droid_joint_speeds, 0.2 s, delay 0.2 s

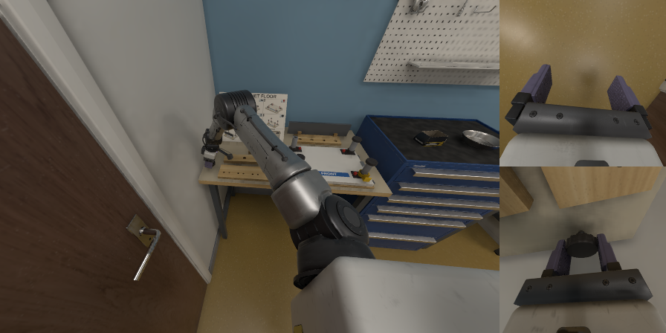R joints -62 128 -20 66 19 34 110, 440 -724 880, 26 0 -96, 0 100 0, 45. L joints 24 -11 138 48 6 9 140, 75 360 392, -31 44 -84, 93 31 -19, 94. Torso joints 337. Base. Head -85 44. Camera 167 -82 1490, 6 -72 -69, -100 -9 0

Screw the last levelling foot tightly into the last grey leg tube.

[0.83, -0.41, -0.42, 0.11, -0.62, 0.44, -1.21, 0.58, 0.00, 0.01, 0.00, 0.01, 0.00, -0.01, 0.00, 0.00, 0.000, 0.000, 0.000, 0.00, 0.00, 0.00]
